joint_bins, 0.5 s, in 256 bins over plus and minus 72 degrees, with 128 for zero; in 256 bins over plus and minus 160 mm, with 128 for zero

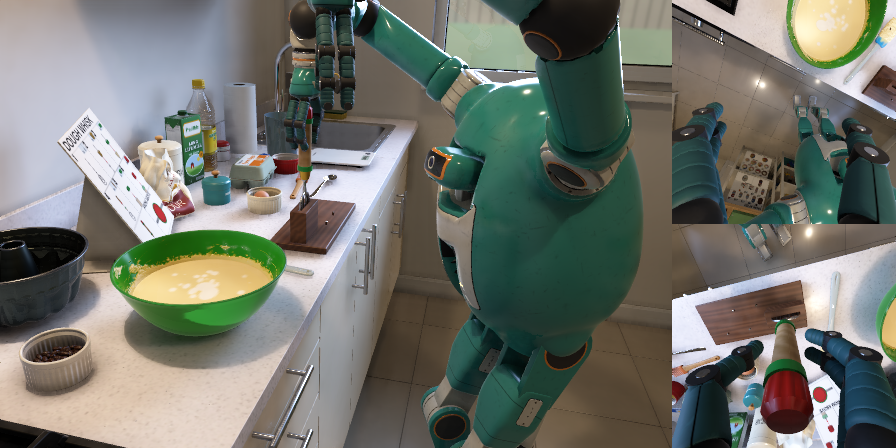R joints 126 65 -93 106 120 -86 6, 410 -146 233, 1 -1 -100, 53 85 0, 45, tips 0 -32 145, 12 31 147, -12 31 147. L joints 135 73 -88 79 122 -115 129, 424 279 398, 0 1 -100, 0 -100 -1, 126, tips 0 75 145, 12 -74 147, -12 -74 147. Torso joints 480. Base. Camera 522 978 497, -15 -92 -37, -99 15 2

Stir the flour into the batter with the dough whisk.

126 128 129 129 127 128 117 81 128 132 128 128 124 128 128 125 128 128 128 128 128 128 128 128 255 128 128 128 128 128 128 128 128 128 128 128 128 128
